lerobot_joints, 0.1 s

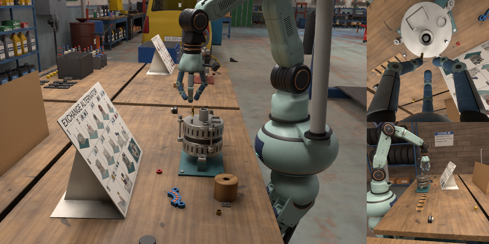R joints -34 12 102 -3 62 6, 380 250 227, 0 0 -100, 87 48 0, 24, tips 0 -20 147, 17 10 147, -18 10 147. Torso joints 309. Base. Camera 358 1418 536, 4 -95 -32, -100 -5 3
{"j1.pos": -33.9, "j2.pos": 11.8, "j3.pos": 101.6, "j4.pos": -3.2, "j5.pos": 62.1, "j6.pos": 6.3, "grip.pos": 17, "thumb_x.pos": 0.0, "thumb_y.pos": -20.3, "thumb_z.pos": 146.5, "index_x.pos": 17.4, "index_y.pos": 9.9, "index_z.pos": 146.8, "middle_x.pos": -17.6, "middle_y.pos": 10.3, "middle_z.pos": 147.0, "t1.pos": 308.7, "forward.pos": 0.0, "left.pos": 0.0, "turn_left.pos": 0.0}

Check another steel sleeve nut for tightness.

{"j1.pos": -34.0, "j2.pos": 15.5, "j3.pos": 96.4, "j4.pos": -3.4, "j5.pos": 63.4, "j6.pos": -11.6, "grip.pos": 17, "thumb_x.pos": 0.0, "thumb_y.pos": -20.3, "thumb_z.pos": 146.6, "index_x.pos": 17.4, "index_y.pos": 9.5, "index_z.pos": 146.0, "middle_x.pos": -17.5, "middle_y.pos": 10.2, "middle_z.pos": 147.0, "t1.pos": 308.7, "forward.pos": 0.0, "left.pos": 0.0, "turn_left.pos": 0.0}
